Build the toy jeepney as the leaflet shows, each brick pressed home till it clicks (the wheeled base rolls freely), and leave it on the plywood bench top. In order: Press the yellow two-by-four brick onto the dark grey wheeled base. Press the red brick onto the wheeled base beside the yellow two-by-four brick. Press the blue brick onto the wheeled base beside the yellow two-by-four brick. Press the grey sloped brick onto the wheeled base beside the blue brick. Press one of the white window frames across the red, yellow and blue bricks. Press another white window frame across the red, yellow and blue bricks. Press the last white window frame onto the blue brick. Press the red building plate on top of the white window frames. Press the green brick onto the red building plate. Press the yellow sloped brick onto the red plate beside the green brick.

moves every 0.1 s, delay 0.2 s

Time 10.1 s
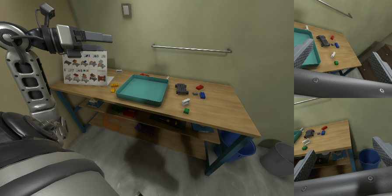C538 R628558253525517595597498475110e569604191 L465519357581517557559462428110e417579307 E535538

hold
B503500501
B510500505
B520500510
B530500515
B539501519
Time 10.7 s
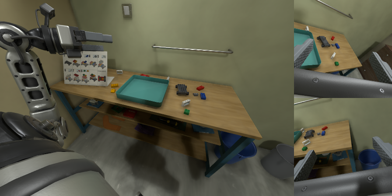C538 R628558253525517595597498475110e568604190 L465519357581517557558462428110e417579307 E535538

B546501523
B553501526
R500500501 B559502529
L500500501 B564502532
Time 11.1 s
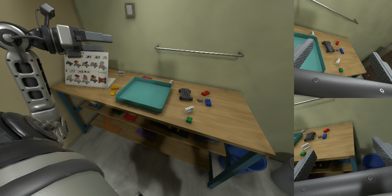C538 R628558253525517595597498475110e567604188 L465519357581517557559462428110e417579306 E535538

L499501501 B567502533
B568502534
B568502534
B566502533
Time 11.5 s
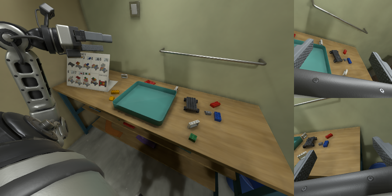C538 R628558253525517595597498475110e566604187 L465519357581517557559462428110e416579305 E535538

R500500500 B563502531
B559502529
B554501527
B547501523
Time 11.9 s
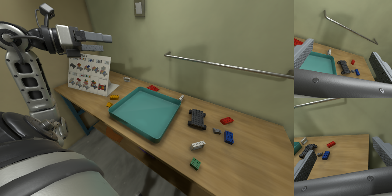C538 R628558253525517595597498475110e566604188 L465519357581517557559462428110e416579305 E535538

B538501519
B529501515
L500499499 B521500511
R500500498 B511500505
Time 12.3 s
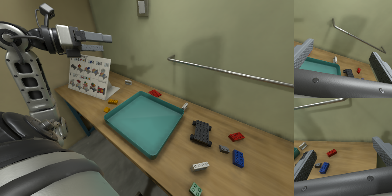C538 R628558253525517595597498475110e568604189 L465519357581517557559462428110e417579306 E535538

hold
hold
hold
hold
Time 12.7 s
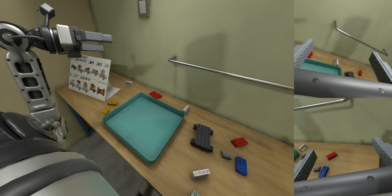C538 R628558253525517595597498475110e569604191 L465519357581517557558462428110e417579308 E535538

hold
hold
L498508504499498502478
L495519509497497505500
L492532514495495509500
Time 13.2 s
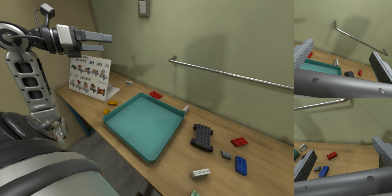C538 R628558253525517595597498475110e569604191 L465519357581517557559462428110e417579307 E535538

L489542518494492512500
L487548521493491513500
L486550522493491514500
L486550523493490514500
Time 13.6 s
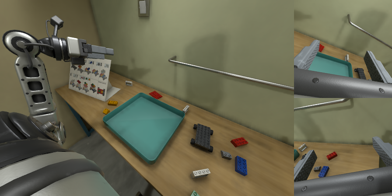C538 R628558253525517595597498475110e569604191 L462532362573530561568465436088e417582303 E535538

L485550522493490514500
L485551522492490514500
L485551521491491513500
L486550521490491512500
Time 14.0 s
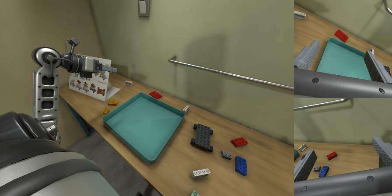C538 R628558253525517595597498475110e569604191 L456554372556551566583474450088e414585296 E535538

L485549521489490511500
L485549520488490511500e499496505
L485549519488491511500
L486549520488491510500
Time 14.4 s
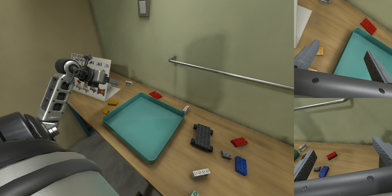C538 R628558253525517595597498475110e569604191 L449576381535569563593484466088e412584294 E535538

L486548519489490510500
L487543517490491509500
L489536514491493508500
L494528509495496505500
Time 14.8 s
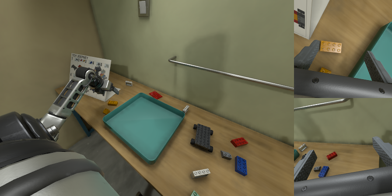C538 R628559253525517595597498475110e569604191 L443598390515584552598494481088e412581299 E535538

L497520504498498502500
L499511500
hold
hold
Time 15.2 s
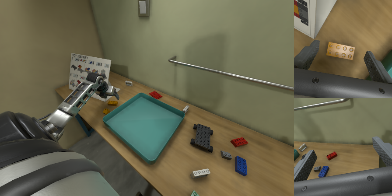C538 R628559253525517595597498475110e569604191 L439611394505589545599500488088e414580303 E535538

hold
L500507500
L500514500
L500517500e505508496
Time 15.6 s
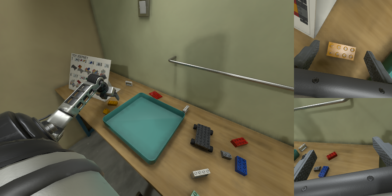C538 R628559253525517595597498475110e569604191 L439612394505589545599500489088e414580303 E535538

L501517500
L501516500
L500514499
L500508500
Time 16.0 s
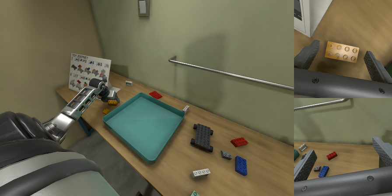C538 R628558253525517595597498475110e569604191 L439619394505589545599500489088e416583301 E535538

hold
L500500500
L500500500500500499460
L500500500500500499460
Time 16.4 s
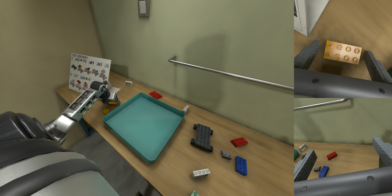C538 R628558253525517595597498475110e569604191 L439622394505589545599500488088e417584301 E535538

L500500500500500500460
L500500500500500500490
R500501501500500500478 L500498500500500500490
R499505507498499500500 L500491500500500500490
R498510514495497501500 L501482499
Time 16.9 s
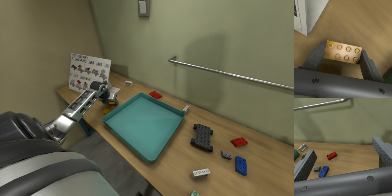C538 R628558253525517595597498475110e569604191 L439622394506589545599500488062e416584300 E535538

R496516524491495502500 L509473496
R495522533488494502500 L520469491500502500500
R494527538486493502500 L532473485500503500500e504500505
R493529540486493502500 L540479481500503500500e509503506
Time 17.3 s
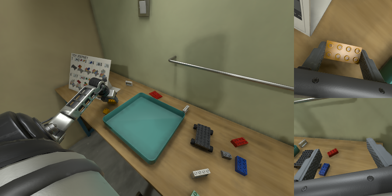C538 R627563259521524595598498479088e571604191 L441615393506589545599500488062e415582302 E535538

R493529541485493503500 L545482480499503500500e512504507
R493528541485492503500 L546485479499503500500e512502510
R494528540485492502500 L547488479500503500500e507497512
R494529540485492501500 L548491478500504500500e504491515
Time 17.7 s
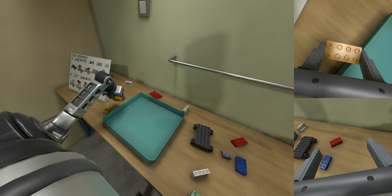C538 R624575276510544589599498490088e579601195 L457604386507589545599500484062e418583304 E535538

R494528540485492500500 L548495478500504499500e507491516
R494528540485493500500 L548498478500504499500e512493516
R494528540485493499500 L548499477499504499500e517495517
R493527540485492499500 L548500477499504500500e519493520
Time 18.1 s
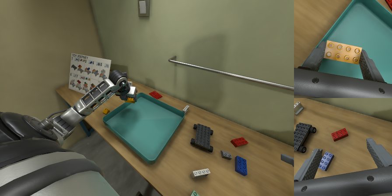C538 R621587294499564577600498503088e589597205 L478600377509589545598500479062e422580310 E535538

R493527540485492499500 L548501478500504500500e522491521
R494526539486492499500 L548500478500504499500e525490521
R495523534487493499500 L548500477499504499500e529490520
R496520528489494499500 L548500477499504500500e533490520
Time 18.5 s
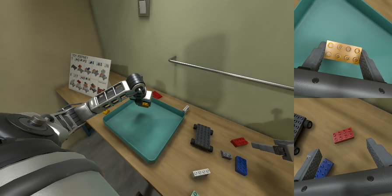C538 R618600311492580560599498515088e595591222 L499600367511589544597501474062e430577319 E535538

R497517518494497499500 L548500478500504500500e535488518
R498515509498499500500 L548500477500504499500e538490514
R500509503 L548500477500504499500e540490512
R500503501 L548501477500504500500e542487511
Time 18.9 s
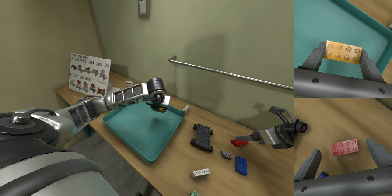C538 R617609323489588546597500523088e595585235 L521600358514589543595500469062e444572328 E535538

L548501477499504500500e544489506
L548501477499504500500e544489502
L547503478500503500500e544493496
L547504478500503499500e544496491
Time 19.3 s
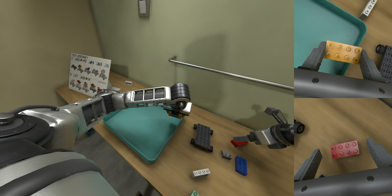C538 R616611324489588546597500523088e595585236 L542600348517589542593500463062e463567332 E535538

L547506477500503499500e543491491
L546507478500503500500e542490489
L537509482500503500500
L527512487500503499500
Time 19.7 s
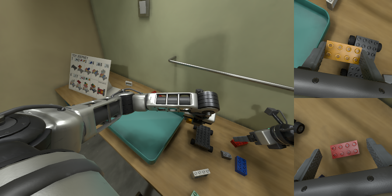C538 R616611324489588546597500523088e595585236 L563603339519589541591500459062e482564330 E535538

L514516494
L505517498
L501511500500500500500
hold
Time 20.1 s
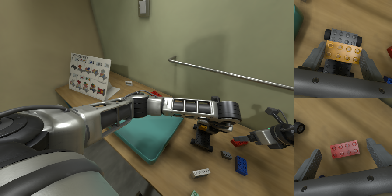C538 R616611324489588546597500523088e595585236 L575607333520589541590500456062e493564325 E535538

hold
hold
L498503500
L498506500
L499507500
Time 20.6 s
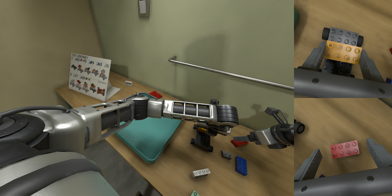C538 R616611324489588546597500523088e595585236 L575610333520589541590500456062e493565324 E535538

L500505500
L500503500
L501501500
L500501500
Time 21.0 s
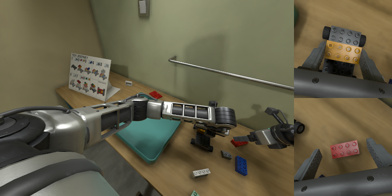C538 R616611324489588546597500523088e595585236 L575613333520589541590500456062e493566324 E535538

L499502501
L499505500
L499509500499500501500
L499514499
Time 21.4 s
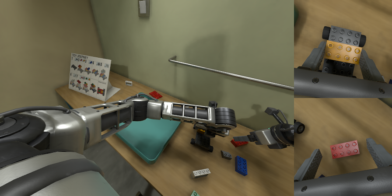C538 R616611324489588546597500523088e595585236 L575613333520589541590500456062e493566324 E535538

L499518499498500502500
L499523499497500502500
L498526498496500502500
L498525498496500502500
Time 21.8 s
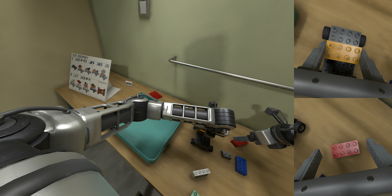C538 R617611324489588546597500523088e595585236 L575613334521588542590500456062e494566324 E535538

hold
hold
hold
L498517498498500501500
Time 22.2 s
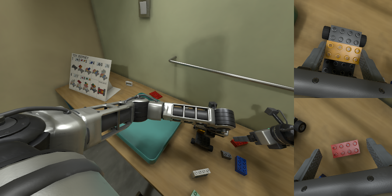C538 R617611324489588546597500523088e595585236 L576614334520589541590500456062e494567324 E535538

R502503501 L498510498499500501500
R501508501 L499505499
R500514501 L500501500
R499517500 L500499500
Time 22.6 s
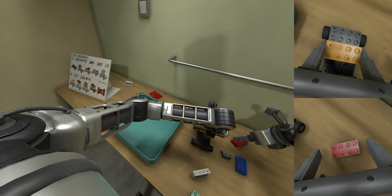C538 R617611324489588546597500523088e595585236 L575614334520589541590500456062e493566324 E535538

R499518500 L500498500
R500517500 L500499500500500500500
R500514500e494503501 L500500500
R500508500 L500501500
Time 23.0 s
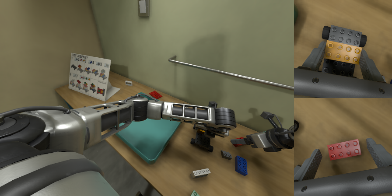C538 R616618324489588546597500523088e594586234 L575613333520589541590500456062e493566324 E535538

R500503500
hold
R500500500499500500460 L500500500500500500516
R500500500499500500460
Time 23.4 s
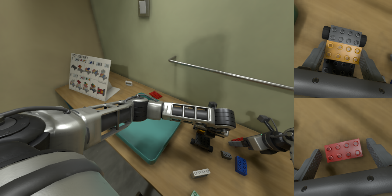C538 R616622324489588546597500523088e592588234 L575614333520589541590500456062e493566324 E535538

R500500500500500500460
R500500500500500500490
R500499500500500500490 L500499500
R500493500500500500490 L500492500
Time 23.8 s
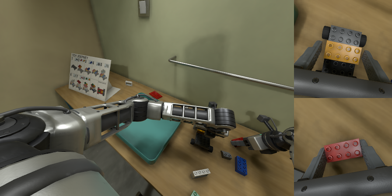C538 R616622324489588545597500523062e592587235 L575614333520589541590500456078e493566324 E535538

R499484500 L499484501
R498474501500502500500 L496473502
R495467503500504500500 L491467505
R490463506500509500500 L477474513
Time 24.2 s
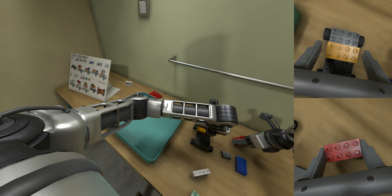C538 R616617324489588545597500523062e593587235 L574609333520589541590500456078e493565325 E535538

R484463508500514500500e503493507 L463488520499500500500
R478469511500516500500e505492507 L457496524
R474477513500516500500e504490509 L457499524499500501500
R469487516500516500500e501491511 L457500523
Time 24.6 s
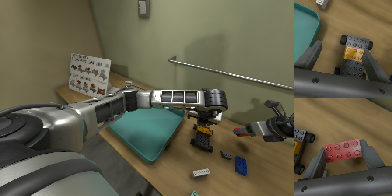C538 R612603326495588547600500510062e594584238 L565600338520589540590500456078e484561331 E535538

R465494517500517500500e498492514 L457500523499500501500
R463498518500517501500e495492516 L459500523
R464500518500516501500e493490519 L463499521
R466504516500515500500e493490518 L472499515
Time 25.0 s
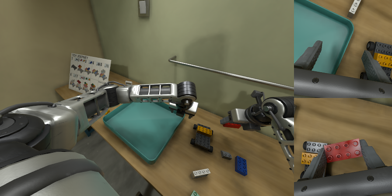C538 R596596333509589546598500482062e595580242 L544599349520590539590500456078e464560335 E535538

R470508514500514500500e493490517 L481500510
R476514512501511501500e493493513 L491500505499500501500
R482518509501508501500e495496508 L497500502
R490520504500505500500e500497503
